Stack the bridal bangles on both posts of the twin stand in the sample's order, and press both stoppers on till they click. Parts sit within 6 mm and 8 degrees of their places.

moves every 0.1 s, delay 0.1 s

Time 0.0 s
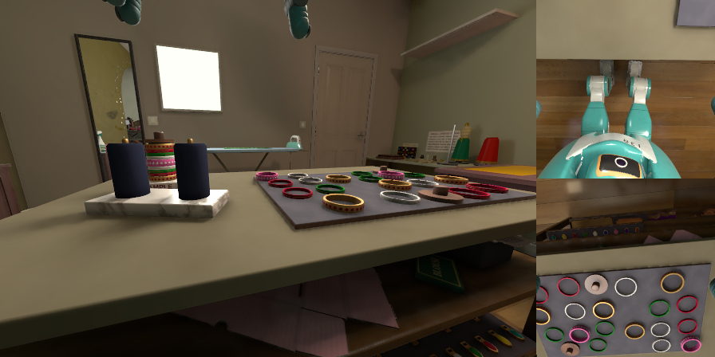C512 R574447290501600500403500476126t500425646i512574647m488574647e614417235 L486472297500600500597500523126t500575645i512426647m488426647e414428279 E487512

hold
R500497500e498496497 L500497500
R500490499501500500500e495486491 L500490499501500500500e501499503
R500482498e493476488 L500481498e503495504
R500476498501500500500e492470487 L500475499501500500500e504489501
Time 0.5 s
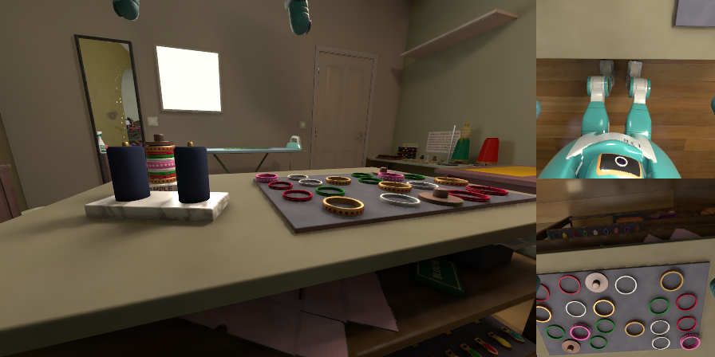C512 R574444290500600500403501476126t500425646i512574647m488574647e612413232 L486469296500600501597500523126t500575645i512426647m488426647e414428280 E487512

R500473498e492469489 L500472499e504484498
R500476498e495471491 L500475499e504482496
R500478499501500500500e496471492 L501478499501500501500e503481495
R500479500e497471492 L501479500e503480493
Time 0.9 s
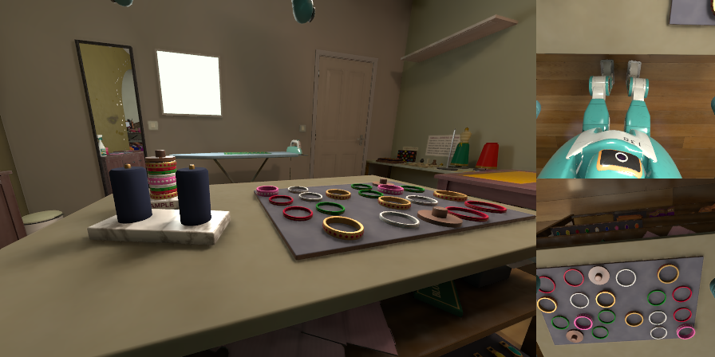C512 R578439283500600501403501477126t500425646i512574647m488574647e612406221 L489464291500600502598500522126t500575645i512426647m488426647e419427274 E487512

R500479500e497471493 L500480500e502480492
R500481500e497471494 L500482499e502482491
R500482501e496470494 L500482500e502483489
R499486502499500500500e494469495 L499486502499500499500e502485488
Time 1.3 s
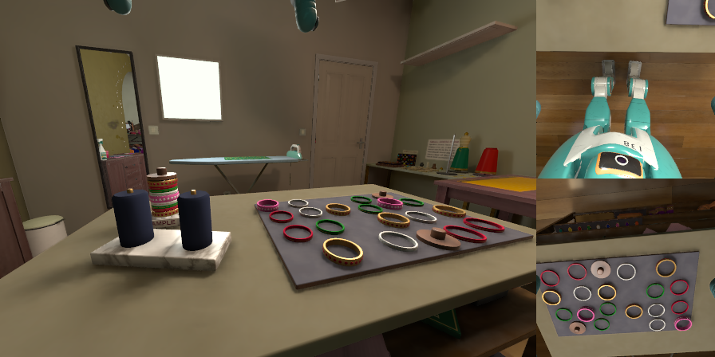C512 R581445284500600502403501476126t500425646i512574647m488574647e614409220 L492470291499600503597500523126t500575645i512426647m488426647e424434269 E487512

R499492504e494472499 L499494503498500499500e502491489
R499500506498500500500e496484503 L499503503e502501496
L499505503499500500500
R500503502
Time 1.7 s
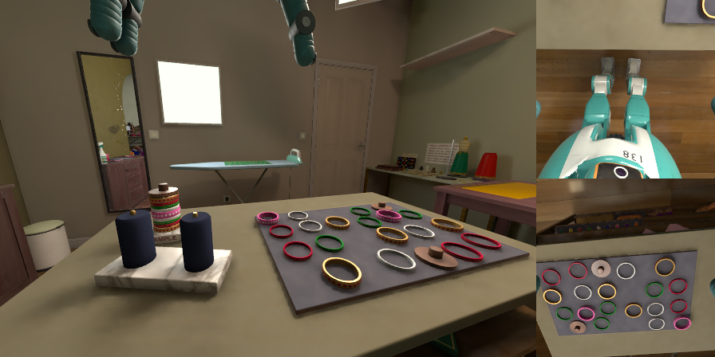C512 R579456286501600499403500477126t500425646i512574647m488574647e610413220 L491482292500600500597500522126t500575645i512426647m488426647e423445268 E487512

hold
L501496498
Rt500505500i500495500m500495500 L499498498
R500499500t500512500i500488500m500488500 L492499496e491493494
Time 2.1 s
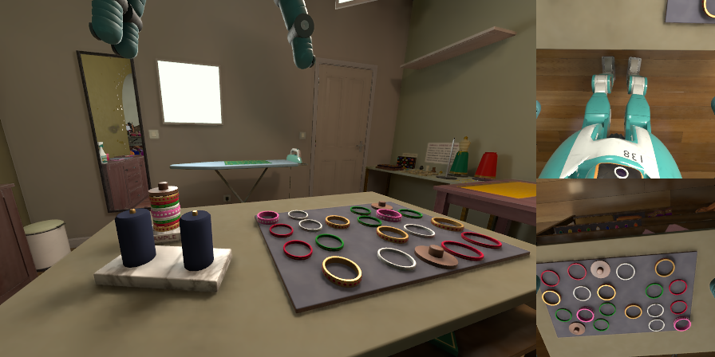C512 R579455285500600499403500477126t500426646i512573647m488573647e611412220 L490481292500600500597500522126t500575645i512426647m488426647e423444267 E487512

L482499492e481486487
Rt500510499i500489499m500489499 L470498486e469482478
Rt500507499i500489499m500489499 L461499481e462489475
Rt500506500i500489500m500489500 L457499478e459498474
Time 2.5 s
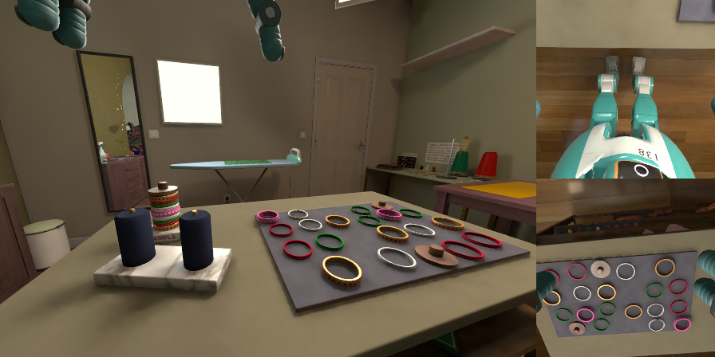C512 R579455285500600500403500477101t500439645i512558647m488558647e611412220 L479480287500600501597500522126t500575645i512426647m488426647e410438259 E487512

Rt500506500i500488500m500488500 L455500479e459504474
Rt500506500i500494500m500494500 L455499479e460505471
Rt500507500i500495500m500495500 L455500479e462506468
Rt500508500i500497500m500497500 L456498479e466504465
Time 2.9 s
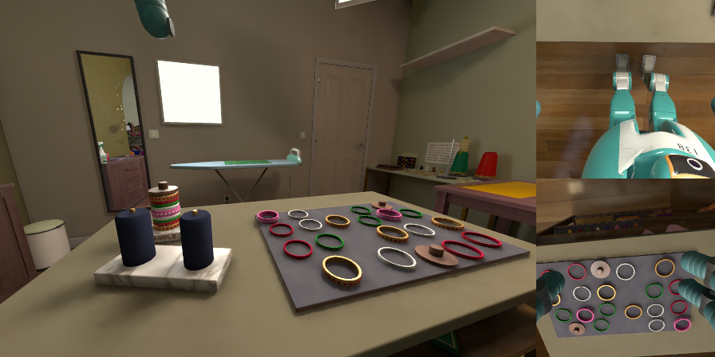C512 R579455285500600499403500477084t500446645i512548646m488548646e611412220 L459480278500600501597499522126t500575645i512426647m488426647e393440246 E487512

Rt500500501i500497500m500497500 L460500481e470505466
Rt500510501i500488500m500488500 L469501485
Rt500503500i500499500m500499500 L480500491
Rt500504499 L490499496
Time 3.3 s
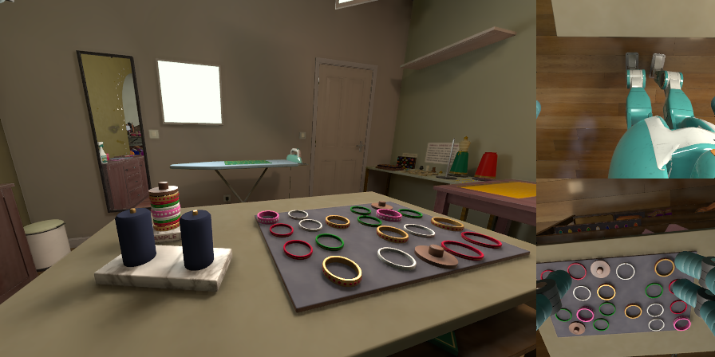C512 R579455285500600500403500477069t500454646i512541647m488541647e611412220 L446481271500600501597500522126t500575645i512426647m488426647e383442234 E487512

hold
hold
L501500500
R499505502499500500500 L500505501499500500500e499511508
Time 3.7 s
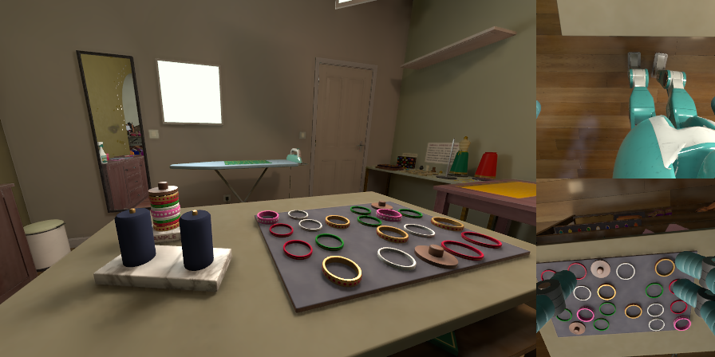C512 R579455285500600500403500477074t500454645i512545647m488545647e611412220 L445481271500600500597500522126t500575645i512426647m488426647e382442234 E487512

R499514504498500499500e500511509 L500515503498500500500e497534523
R499522505e503523511 L500524504498500500500e496551533
R500522502e506531506 L499523502e498553533
R501515496501500501500e506532500 L500514498e501544529
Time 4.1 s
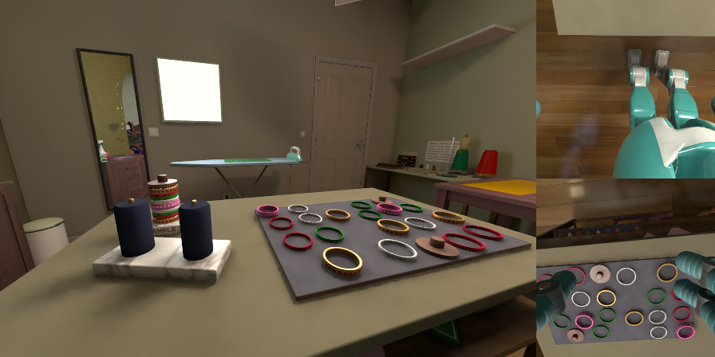C512 R577457287501600497403501478074t500454645i512545646m488545646e610414223 L443483273501600498598500522126t500575645i512426647m488426647e380454246 E487512

R502506492502500501500e505524497 L501505495502500501500e503527519
R501499494502500500500e503512496 L501498496502500501500
Re501501497 L501496498501500500500
R500500500
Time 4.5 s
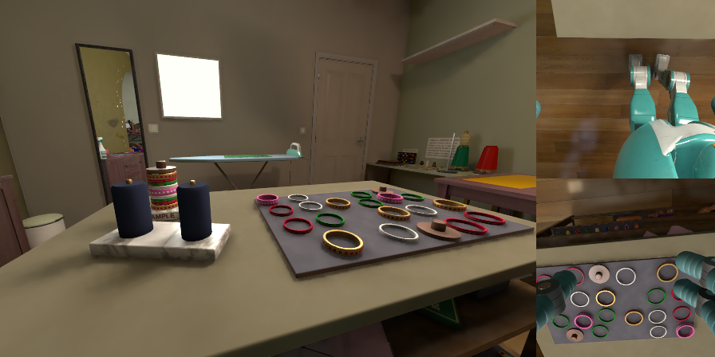C513 R574450285501600500402501480074t500454645i512545646m488545646e607413221 L440476274500600500598500519126t500575645i512426647m488426647e376453256 E487512

L500502501
hold
B500499502
B501495511
